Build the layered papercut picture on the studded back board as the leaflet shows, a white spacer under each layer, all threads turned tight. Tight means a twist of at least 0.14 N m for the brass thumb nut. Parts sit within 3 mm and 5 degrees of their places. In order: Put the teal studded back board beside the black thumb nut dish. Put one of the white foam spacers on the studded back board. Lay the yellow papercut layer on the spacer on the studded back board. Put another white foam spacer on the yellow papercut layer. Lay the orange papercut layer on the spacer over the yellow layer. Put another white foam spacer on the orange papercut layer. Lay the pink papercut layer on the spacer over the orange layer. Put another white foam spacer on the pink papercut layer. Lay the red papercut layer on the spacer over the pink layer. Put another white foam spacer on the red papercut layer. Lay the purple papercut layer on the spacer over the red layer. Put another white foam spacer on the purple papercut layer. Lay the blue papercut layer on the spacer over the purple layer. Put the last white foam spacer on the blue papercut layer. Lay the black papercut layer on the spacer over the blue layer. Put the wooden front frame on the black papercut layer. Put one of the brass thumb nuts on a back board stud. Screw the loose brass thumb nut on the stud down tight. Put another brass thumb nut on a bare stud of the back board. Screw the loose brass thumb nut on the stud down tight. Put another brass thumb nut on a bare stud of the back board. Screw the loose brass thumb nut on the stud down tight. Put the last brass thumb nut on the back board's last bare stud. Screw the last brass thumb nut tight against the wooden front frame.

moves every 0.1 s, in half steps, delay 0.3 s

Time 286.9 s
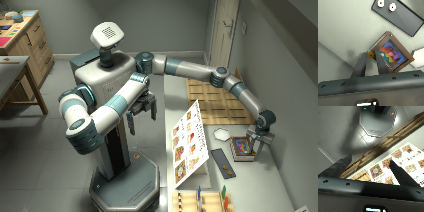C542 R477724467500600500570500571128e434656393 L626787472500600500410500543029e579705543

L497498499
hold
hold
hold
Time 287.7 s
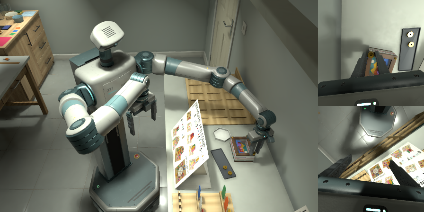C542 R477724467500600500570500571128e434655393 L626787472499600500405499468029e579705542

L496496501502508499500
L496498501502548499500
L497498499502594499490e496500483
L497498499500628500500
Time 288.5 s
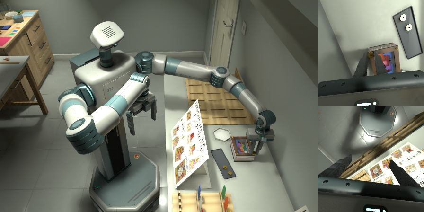C542 R476724467500600500570500571128e434656393 L626787473500600500404500529020e579705543

L496500501500648500500e496504491
L496500501500648500500
L496500501500644500500
L496500501500618500500
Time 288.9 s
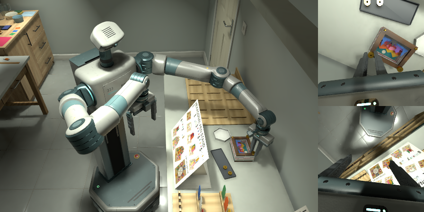C542 R477724467500600500570500571128e434656393 L626787472500600500458500591020e579706542

L496500501500586500500
L496500501500562500500
L496500501500552500500e498500489
L496500501500550500500
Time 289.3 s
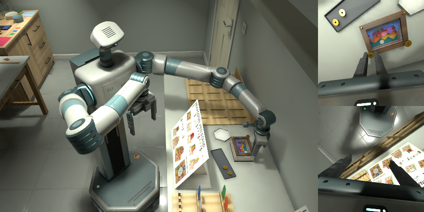C542 R477724467500600500570500571128e434656393 L626787472500600500528500596020e579706543

L496500501500552500500
L496500501500576500500
L496500501500608500500
L496500501500632500500e496502493
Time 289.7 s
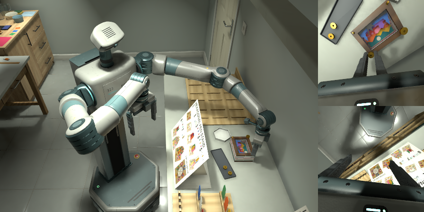C542 R476724467500600500570500571128e434656393 L626787472500600500552500585020e579706542

L496500501500644500500
L496500501500648500500
L496500501500648500500
L496500501500648500500e498504489
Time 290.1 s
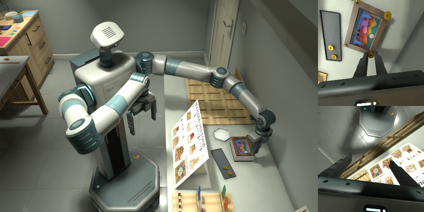C542 R477724466500600500570500571128e434655393 L626787472500600500595500530020e579706543

L496500501500648500500
L496500501500648500500
L496500501500648500500
L496500501500648500500e498502487
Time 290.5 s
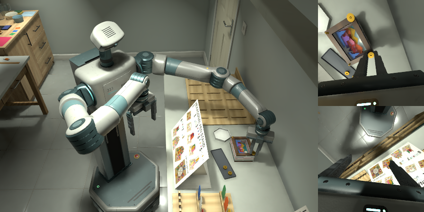C542 R477724467500600500570500571128e434656393 L626787472500600500591500458020e579706543

L496500501500650500500
L496500501500650500500
L496500501500650500500
L497500502500648500500e498504487
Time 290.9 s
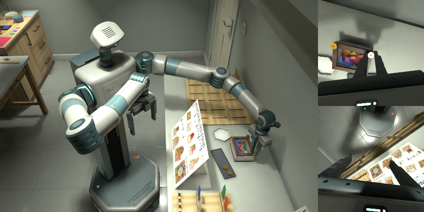C542 R477724467500600500570500571128e434656393 L626787472500600500517500402020e579706543

L497500502500642500500
L496500501500606500500
hold
L496500501500522500500
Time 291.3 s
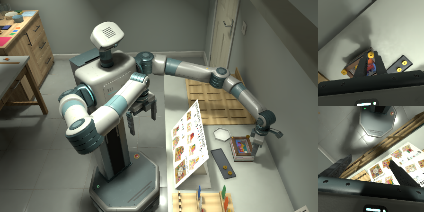C542 R477724466500600500570500571128e434656393 L626787472500600500437500422020e579706543

hold
hold
hold
L497500502500454500510
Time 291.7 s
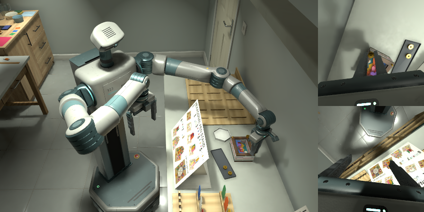C542 R477724467500600500570500571128e434656393 L626787472500600500419500441020e579706543

L497498502500408500508
L498496501500370500500e496500491
L497494499500358500500
L497494499500356500500
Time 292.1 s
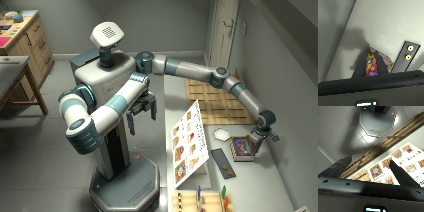C542 R477724466500600500570500571128e434656393 L626788473500600500432500426028e579707543

L496496501500356500500e498500489
L496496501500356500500
L497496499500356500500
L497496499502356499500
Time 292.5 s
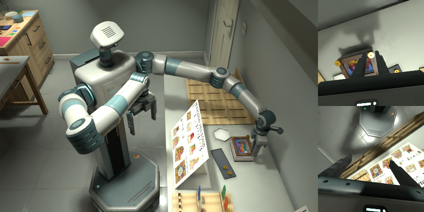C542 R476724467500600500570500571128e434655393 L626787473500600500497500400028e579706543

L498498501502356499500e496500486
L496498501500356500500
L497496502500356500500
L497496502500356500500e498500487
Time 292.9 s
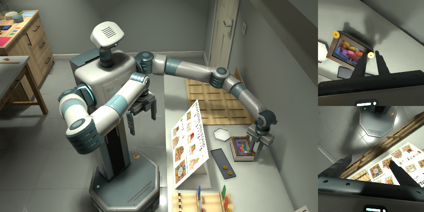C542 R477724467500600500570500571128e434656393 L626787472500600500579500438028e579706543

L497496502500356500500
L497498499500356500500
L497496499500356500500
L496498501500356500500e496502491
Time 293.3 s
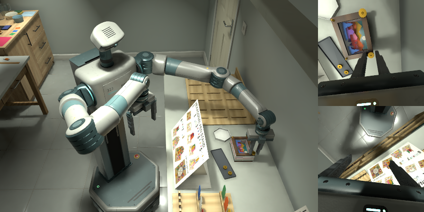C542 R477724467500600500570500571128e434656393 L626787473500600500600500506028e579706543

L496496501500356500500
L496498501500356500500
L497496502500356500500e498500487
L496498501500356500500
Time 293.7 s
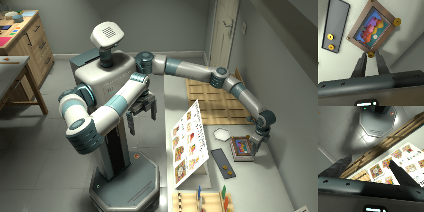C542 R477724466500600500570500571128e434656393 L626787472500600500555500584028e579706543

L497496499500356500500
L497496499500356500500e497500488
L497498502500356500500
L497496502500356500500
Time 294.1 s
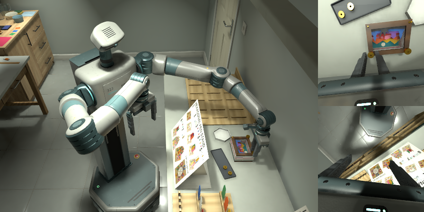C542 R477724466500600500570500571128e434656393 L626787472500600500475500597028e579706543

L497498502500356500500
L496498501500356500500e496500491
L497498499500364500500
L497496499499404498500
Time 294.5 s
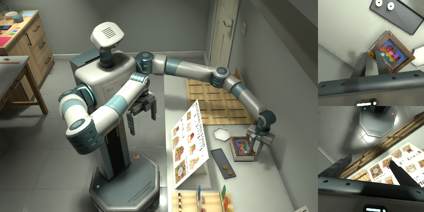C542 R477724467500600500570500571128e434656393 L626787473499600500412499547028e579706543

L496496501500448500500
L497498502
L497498502500496500500
hold
